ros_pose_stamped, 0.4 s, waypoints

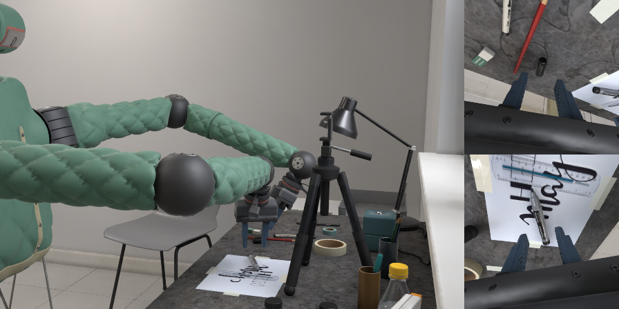R 610 408 71, -8 17 -98, -91 -41 0, 42. L 603 627 68, -45 -16 -88, 33 -94 0, 42. Camera 983 -1078 554, -28 95 -15, 96 28 1
right_pose: {position: {x: 0.6104, y: 0.4081, z: 0.0713}, orientation: {x: -0.835, y: 0.543, z: 0.080, w: 0.053}}
right_gripper: {position: 0.0421}
left_pose: {position: {x: 0.6029, y: 0.6272, z: 0.0676}, orientation: {x: 0.955, y: 0.164, z: -0.243, w: 0.043}}
left_gripper: {position: 0.0423}

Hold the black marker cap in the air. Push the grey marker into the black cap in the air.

right_pose: {position: {x: 0.6063, y: 0.4197, z: 0.0153}, orientation: {x: -0.835, y: 0.543, z: 0.080, w: 0.052}}
left_pose: {position: {x: 0.5783, y: 0.6196, z: 0.0184}, orientation: {x: 0.955, y: 0.173, z: -0.239, w: 0.043}}
